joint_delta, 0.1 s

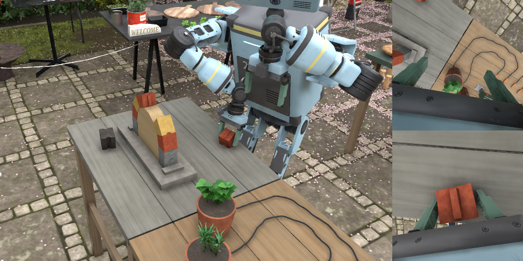R joints 114 0 -125 122 -116 66 130, 305 -3 867, 24 -1 -97, -1 -100 1, 70. L joints 120 41 -72 96 104 -115 60, 459 224 1220, 0 0 -100, 0 100 0, 110. Torso joints 477. Base. Camera 1400 750 1771, -64 -54 -55, -66 75 3

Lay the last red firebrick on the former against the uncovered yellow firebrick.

R496499497497496499500460 L499500500499500500499500
